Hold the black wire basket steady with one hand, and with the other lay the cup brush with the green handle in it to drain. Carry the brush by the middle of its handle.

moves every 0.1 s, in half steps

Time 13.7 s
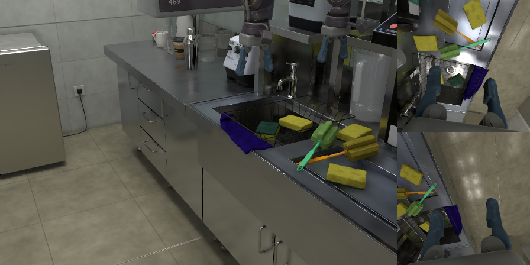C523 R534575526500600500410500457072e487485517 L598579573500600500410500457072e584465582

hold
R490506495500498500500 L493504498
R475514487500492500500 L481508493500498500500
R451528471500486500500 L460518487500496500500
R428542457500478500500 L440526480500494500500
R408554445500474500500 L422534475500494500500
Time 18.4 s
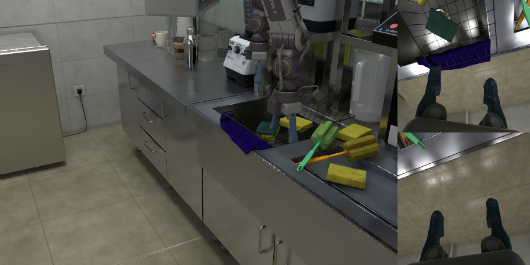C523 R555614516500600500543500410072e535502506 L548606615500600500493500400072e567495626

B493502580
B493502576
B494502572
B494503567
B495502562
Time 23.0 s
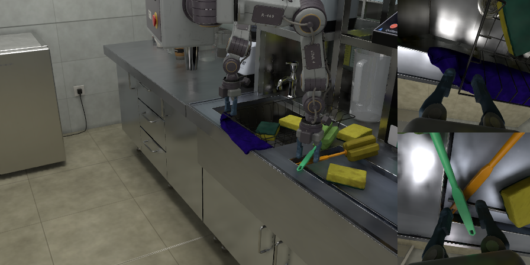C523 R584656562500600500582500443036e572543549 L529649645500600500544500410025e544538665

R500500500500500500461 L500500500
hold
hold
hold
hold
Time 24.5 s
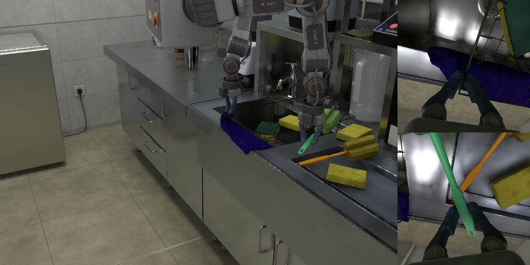C523 R584640563500600500582500443015e571530546 L529649645500600500544500410002e544538665

R500438500
R500462500
hold
hold
hold
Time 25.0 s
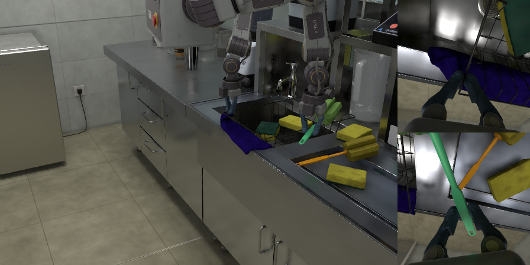C523 R584634563500600500582500443015e570523545 L529649645500600500544500410002e544538665

hold
R496500520500506500500
R493500543500514500500
R487500580500524500500e508512540
R484500609500530500500
R482500632502536499500
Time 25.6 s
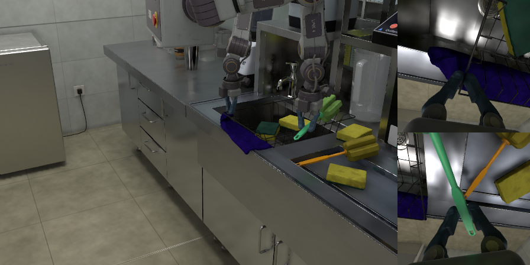C523 R583634572500600500576500435015e571524550 L529649645500600500544500410002e544538665

R480500642502540499500
R477500647502542499500
R478502646500542500500
R477512636500542500500
R480528620502542499500
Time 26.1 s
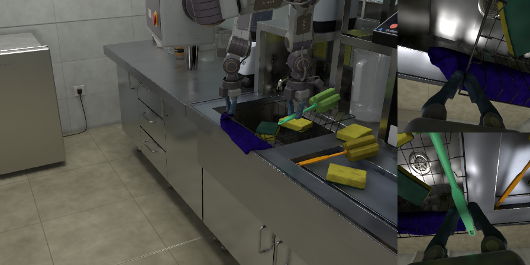C523 R579635600500600499556500417015e570529569 L529649645500600500544500410002e544538665

R483562597502530499500
R488594571502518499500
R493618543
R497624521
R498608507
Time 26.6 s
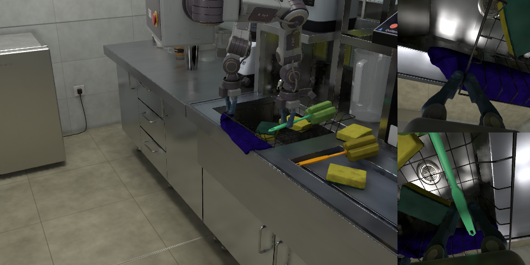C523 R577652614499600500544500410015e565547582 L529649645500600500544500410002e544538665

R501586502
R502564499
R503548497
R500532497
hold
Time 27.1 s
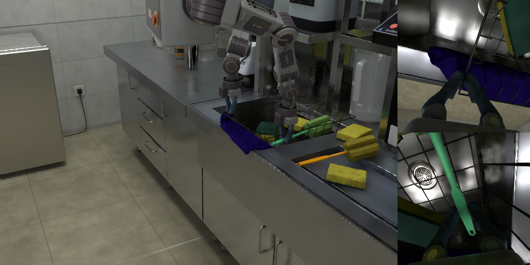C523 R577665614500600500544500410015e560560585 L529649645500600500544500410002e544538665

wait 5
R502500499
hold
hold
R502500499500500500517
hold
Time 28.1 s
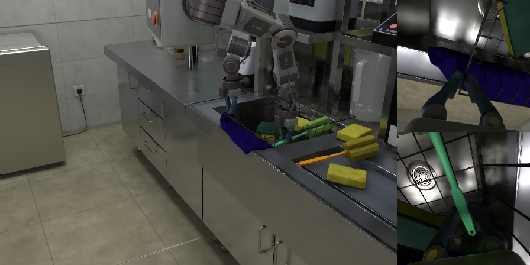C523 R577666614500600500544500410015e560560585 L529649645500600500544500410002e544538665

hold
hold
hold
hold
R500492500
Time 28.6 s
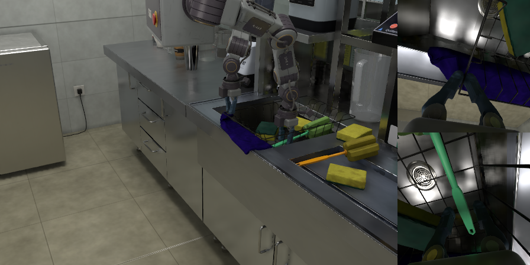C523 R577666614500600500544500410032e560560584 L529649645500600500544500410002e544538665

R500478500
R501456502
R500430500
R501408502e536422477 L500500500500500500524
R502392499e535408473
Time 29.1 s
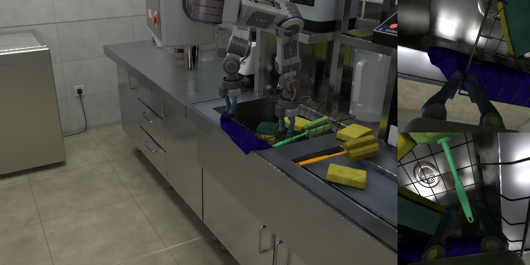C523 R577655614501600500544500410032e564551583 L529649645500600500544500410003e544538665

R497384497
R492382488
R482384476
R472392461
R461402452
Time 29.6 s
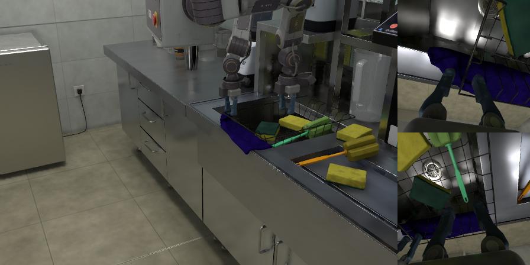C523 R574632610501600501544500410032e569532575 L529649645500600500544500410030e544538665

R456414443
R457430444 L500490500
R465448454 L500474500
R474466467 L497450500
L493422501
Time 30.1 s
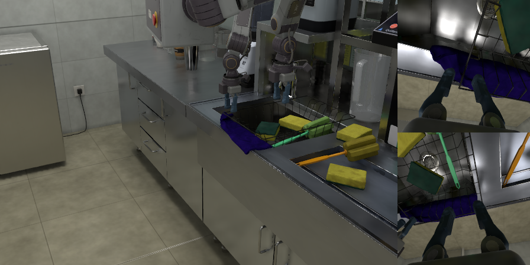C523 R568621601501600501544500410032e569519565 L529646645500600500544500410030e544535665

L483404502
L472396501
L463406500
L463424500
L472448501
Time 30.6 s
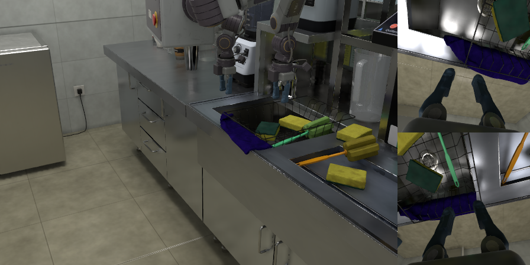C523 R567620600500600500544500410032e569518564 L523626645500600500544500410030e541519666

hold
hold
L497496500
hold
hold
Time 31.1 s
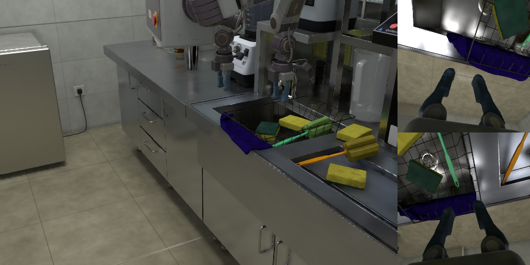C523 R567620600500600500544500410032e569518564 L522624645500600500544500410030e540515666

hold
hold
hold
hold
hold
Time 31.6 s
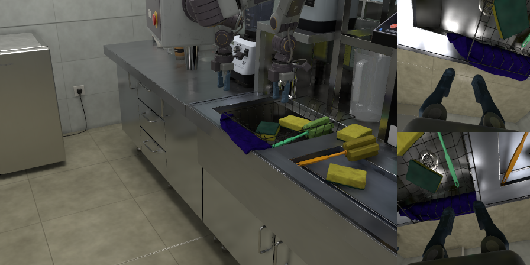C523 R567620600500600500544500410032e569518564 L522624645500600500544500410030e540515666

done
